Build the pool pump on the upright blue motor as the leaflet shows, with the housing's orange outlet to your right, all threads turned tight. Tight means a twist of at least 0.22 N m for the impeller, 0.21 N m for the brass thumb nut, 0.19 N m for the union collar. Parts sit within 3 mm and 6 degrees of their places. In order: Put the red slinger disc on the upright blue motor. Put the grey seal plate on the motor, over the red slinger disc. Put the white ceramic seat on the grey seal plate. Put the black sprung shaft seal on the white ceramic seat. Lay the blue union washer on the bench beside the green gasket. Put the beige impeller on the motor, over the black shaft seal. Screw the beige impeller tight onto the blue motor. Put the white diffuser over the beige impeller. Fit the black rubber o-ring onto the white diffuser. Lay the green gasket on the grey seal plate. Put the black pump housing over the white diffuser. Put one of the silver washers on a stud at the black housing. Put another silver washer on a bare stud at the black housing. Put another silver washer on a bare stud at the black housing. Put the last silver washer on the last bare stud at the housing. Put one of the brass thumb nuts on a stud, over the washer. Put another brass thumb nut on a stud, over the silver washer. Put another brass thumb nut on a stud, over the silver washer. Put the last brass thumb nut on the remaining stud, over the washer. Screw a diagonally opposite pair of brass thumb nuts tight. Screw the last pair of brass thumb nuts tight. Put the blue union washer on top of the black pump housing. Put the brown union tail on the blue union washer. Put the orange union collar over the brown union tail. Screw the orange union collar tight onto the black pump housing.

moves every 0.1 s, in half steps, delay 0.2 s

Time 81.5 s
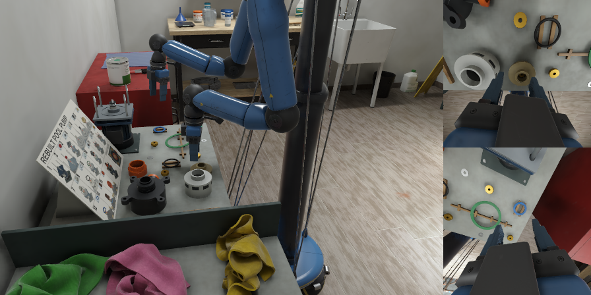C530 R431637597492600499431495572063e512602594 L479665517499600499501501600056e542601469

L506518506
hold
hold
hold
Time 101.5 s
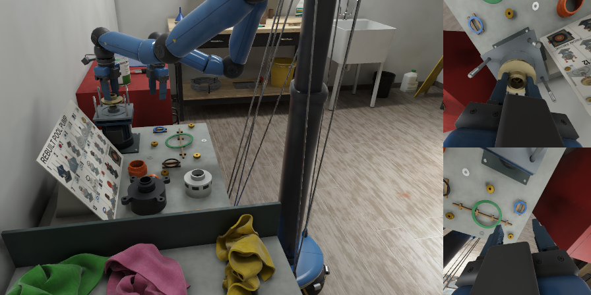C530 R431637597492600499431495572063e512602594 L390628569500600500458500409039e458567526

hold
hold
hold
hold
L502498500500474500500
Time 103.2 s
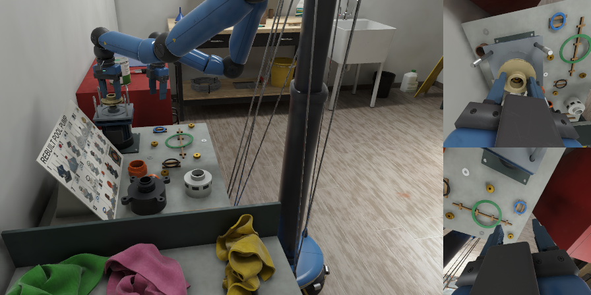C530 R431637597492600499431495572063e512602594 L390627570500600500600500503047e458567526

L500498500500390500500
L500500500500390500500
L500500500500388500500
L500500500500390498500
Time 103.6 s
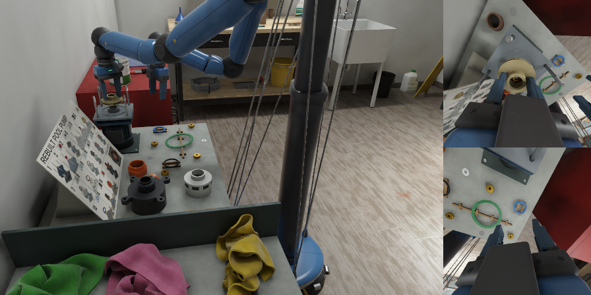C530 R431637597492600499431495572063e512602594 L390628570500600500564500577047e458567526

L500500500500390498500
L500498500500390500500
L502500500500390500500
L502500500500388500500
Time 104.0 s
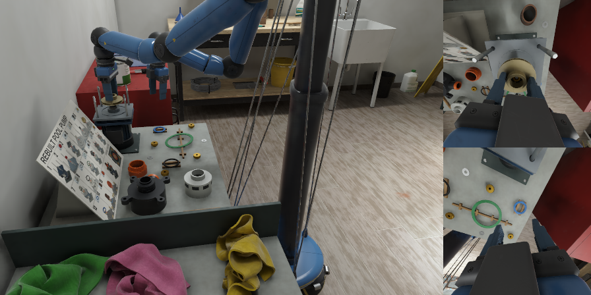C530 R431637597492600499431495572063e512602594 L390628570501600500485500599047e457567527

L500498500500388500500
L500498500500390500500
L500500500500390500500
L500500500500390500500
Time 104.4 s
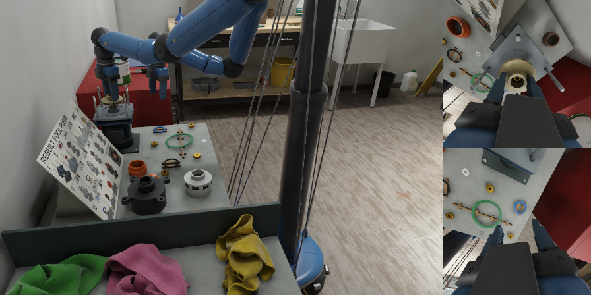C530 R431637597492600499431495572063e512602594 L390628570500600500416500554047e458567526

L500500500500390500500
L500498500500390500500
L502500500500390500500
L502500500500414500500
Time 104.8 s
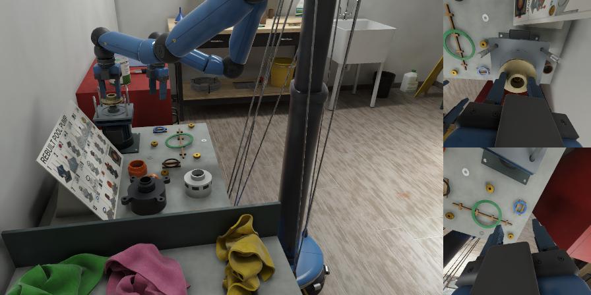C530 R431637597492600499431495572063e512602594 L390628570500600500403500474047e458567526

L500500500500460500500
L500498500500490500500
hold
hold
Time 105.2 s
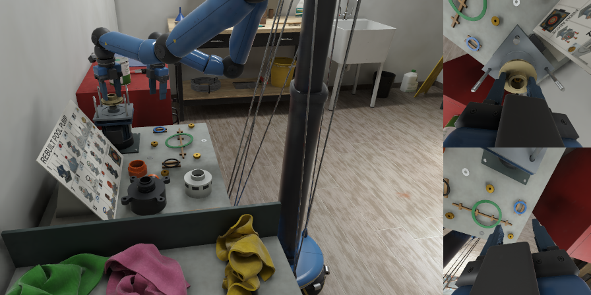C530 R431637597492600499431495572063e512602594 L390628570500600500428500431047e458567526

L500500500500502500486
hold
hold
hold
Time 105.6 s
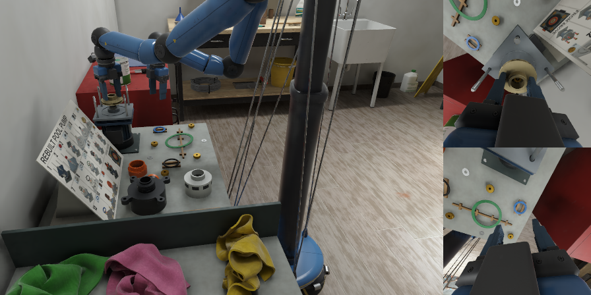C530 R431637597492600499431495572063e512602594 L390628570500600500427500431047e458567526

hold
hold
L502498500500526500492
L502498500500574500500
L502498502500606500500
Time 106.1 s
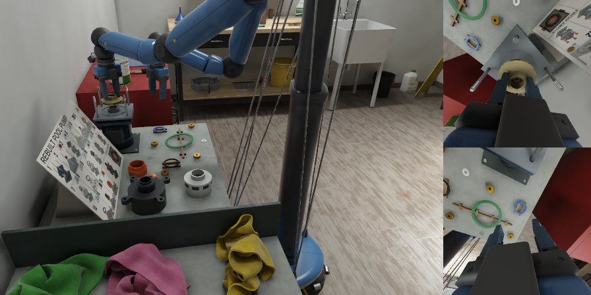C530 R431637597492600499431495572063e512602594 L390628569500600500426500433039e458567526

L502498502500616500500
L502498502500616500500
L502498502500616500500
L502498502500618500500
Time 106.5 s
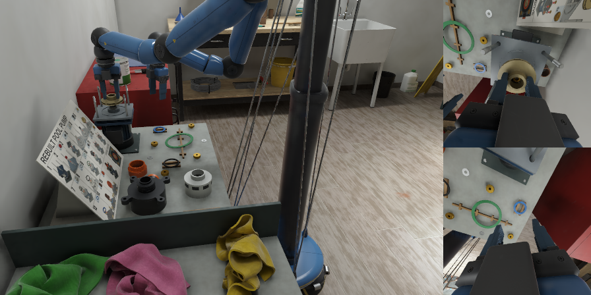C530 R431637597492600499431495572063e512602594 L390628569500600500400500505039e458567526

L502498502500618500500
L504498502500616500500
L504498502500616500500
L504498502500618500500
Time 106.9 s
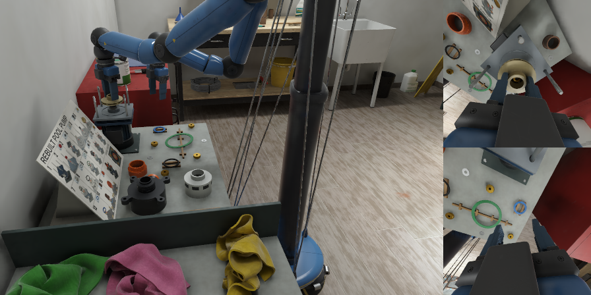C530 R431637597492600499431495572063e512602594 L390628569500600500441500581039e458567527

L504498502500618500500
L504498502500616500500
L504498500500616500500
L504498500500618500500
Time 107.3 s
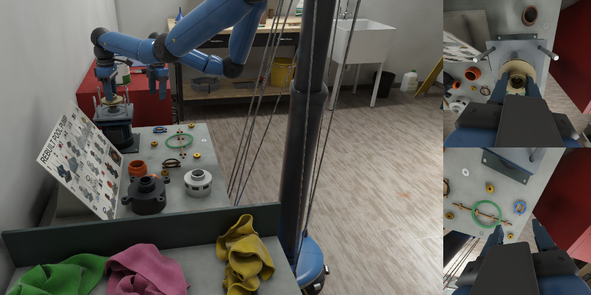C530 R431637597492600499431495572063e512602594 L390628570500600500537500593039e457567527

L504498500500618500500
L504498500500618500500
L504498500500618500500
L504498500500598500500
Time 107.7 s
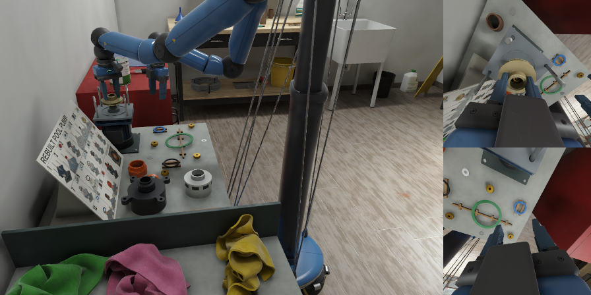C530 R431637597492600499431495572063e512602594 L390628570500600500592500540039e458567527

L502498500500566500500
L502498500500546500500
L502498500500540500500
L502498500500538500500
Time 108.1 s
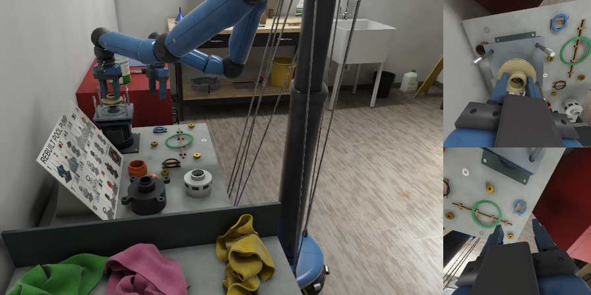C530 R431637597492600499431495572063e512602594 L390628570500600500597500477039e458567527

L502498500500538500500
L502498500500556500500
L502498500500588500500
L502498500500592500500
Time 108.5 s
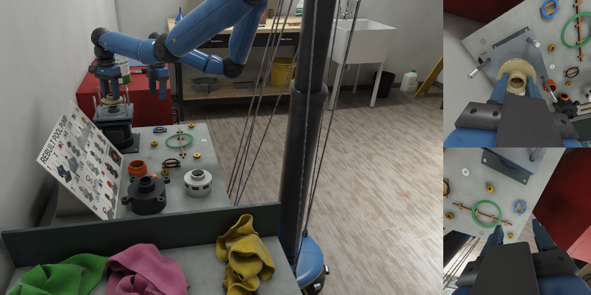C530 R431637597492600499431495572063e512602594 L390628570500600500585500448039e458567527

L502498500500566500500
L502498500500546500500
L502498500500540500500
L502498500500538500500
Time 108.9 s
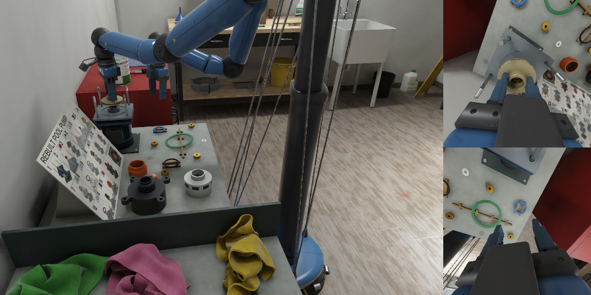C530 R431637597492600499431495572063e512602594 L390628570500600500543500410039e458567527

L502498500500538500500
L502498500500556500500
L502498500500588500500
L502498500500582500500
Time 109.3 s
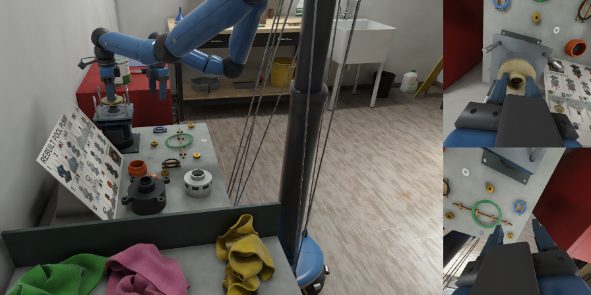C530 R431637597492600499431495572063e512602594 L390628570500600500513500401039e458567526

L502498500500542500500
hold
hold
L502498502500500500510
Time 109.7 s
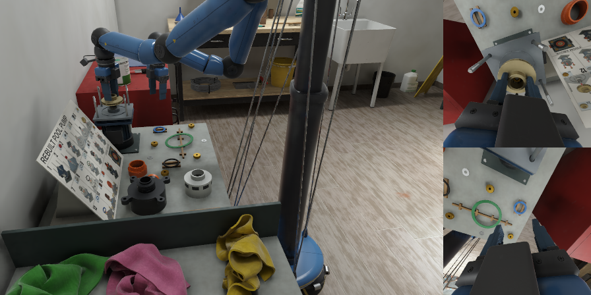C530 R431637597492600499431495572063e512602594 L390628569500600500468500405039e458567526

L502498502500500500508
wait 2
L502498500
hold
L500500498500492500500
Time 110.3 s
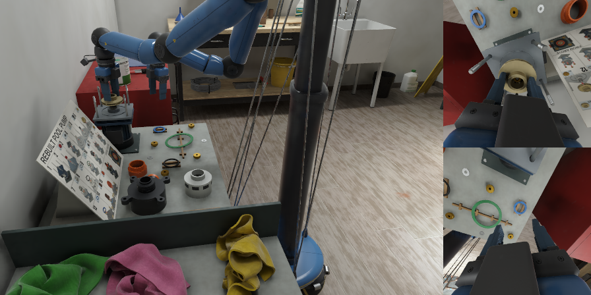C530 R431637597492600499431495572063e512602594 L390628570500600500468500405047e458567527

L498500498500450500500
L500500500500406500500
L500498500500388500500
L502498500500384500500
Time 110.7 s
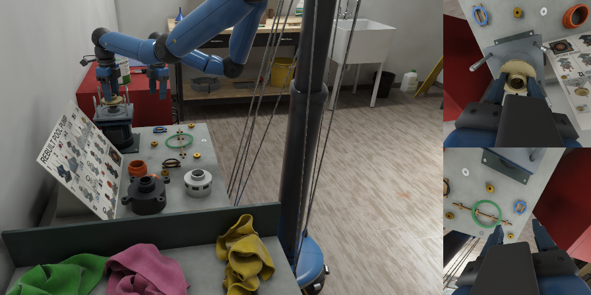C530 R431637597492600499431495572063e512602594 L390628570500600500505500400047e458567527

L500500500500382500500
L500500500500384500500
L500498500500384500500
L502500500500382500500
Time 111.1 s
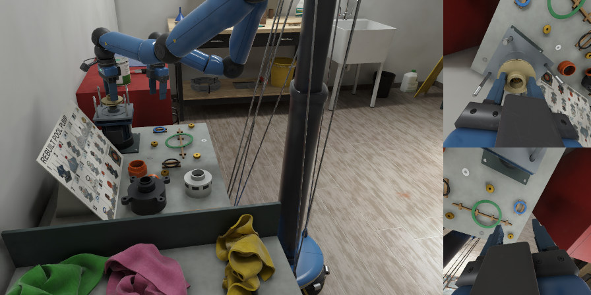C530 R431637597492600499431495572063e512602594 L390628570500600500580500440047e458567527

L502500500500382500500
L500500500500384500500
L500498500500384500500
L500498500500384498500
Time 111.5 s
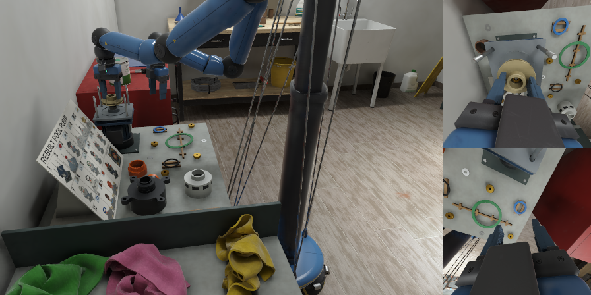C530 R431637597492600499431495572063e512602594 L390628570500600500599500515047e458567527

L500500500500384498500
L500500500500384500500
L502500500500382502500
L502500500500382500500
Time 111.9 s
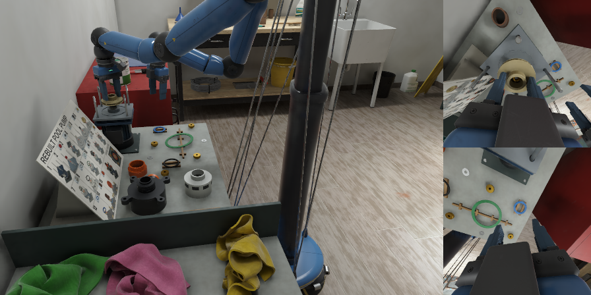C530 R431637597492600499431495572063e512602594 L390628570501600500541500591047e457567527

L502500500500384500500
L500498500500384500500
L500500500500384500500
L500498500500384500500
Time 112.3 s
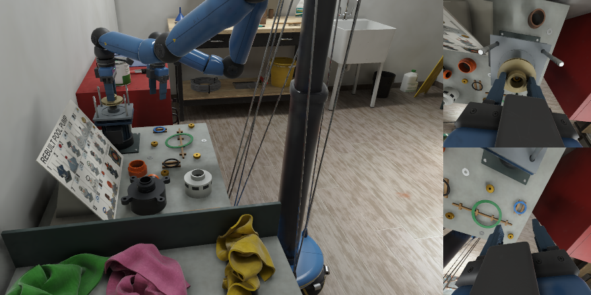C530 R431637597492600499431495572063e512602594 L390628570500600500465500594047e458567527

L500498500500382500500
L500500500500382500500
L500500500500384500500
L500500500500384500500
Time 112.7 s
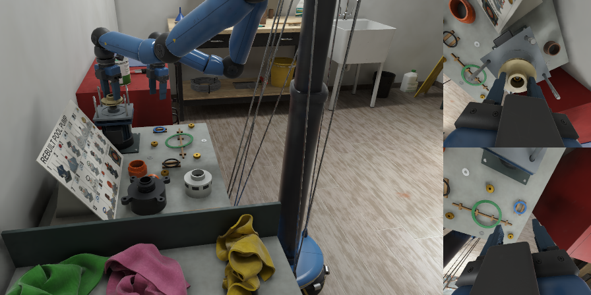C530 R431637597492600499431495572063e512602594 L390628570500600500405500531047e458567527

L500498500500384500500
L502498498500392500500
L502500498500432500500
L500500500500476500500
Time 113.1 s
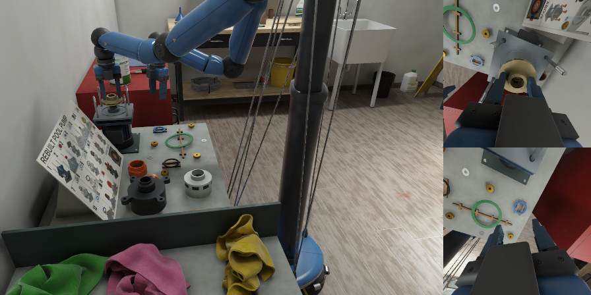C530 R431637597492600499431495572063e512602594 L390628570500600500415500447047e458567526

hold
hold
L502500500500502500486
hold
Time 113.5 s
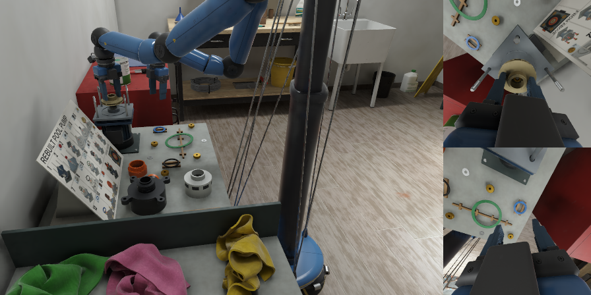C530 R431637597492600499431495572063e512602594 L390628570500600500428500431047e458567526

L500500500
hold
L502498502500502500500
L502498502500516500500
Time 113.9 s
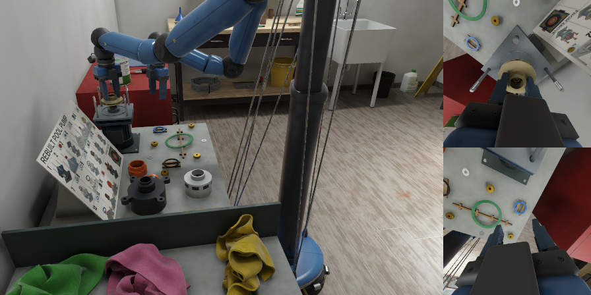C530 R431637597492600499431495572063e512602594 L390628569500600500427500431039e458567526

L502498502500532500492
L502498502500538500500
L502498502500540500500
L502498502500540500500
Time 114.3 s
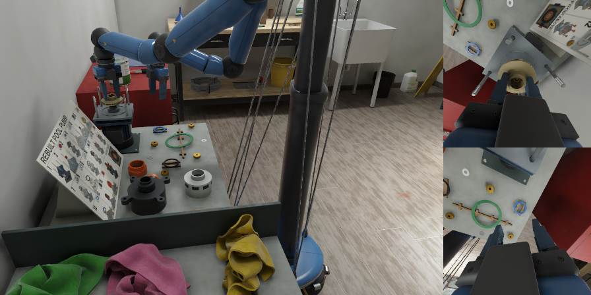C530 R431637597492600499431495572063e512602594 L390628569500600500416500446039e458567526

L502498502500540500500
L502498502500540500500
L502498502500540500500
L502498502500540500500
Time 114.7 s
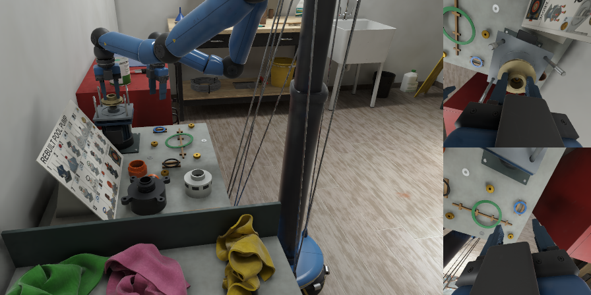C530 R431637597492600499431495572063e512602594 L390628569500600500403500477039e458567526

L502498502500540500500
L502498500500486500500
hold
hold
